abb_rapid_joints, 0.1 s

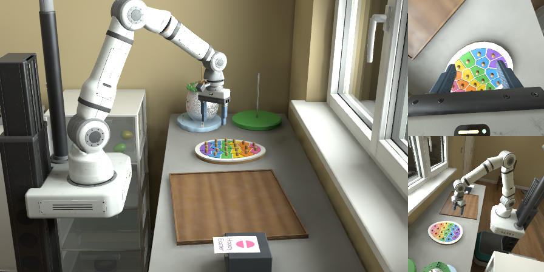R joints -31 19 108 0 54 -28, 476 247 175, 0 0 -100, -86 52 0, 72. Torso joints 409. Camera 407 -1610 809, 2 94 -35, 100 -2 0
MoveAbsJ [-30.7,18.5,107.7,-0.1,53.8,-28.1], vmax, fine, tool0;
g_MoveTo 71.5;
Set_torso [409.2];

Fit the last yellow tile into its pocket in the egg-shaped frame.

MoveAbsJ [-32.7,11.5,117.5,0.2,51.6,-20.1], vmax, fine, tool0;
g_MoveTo 81.7;
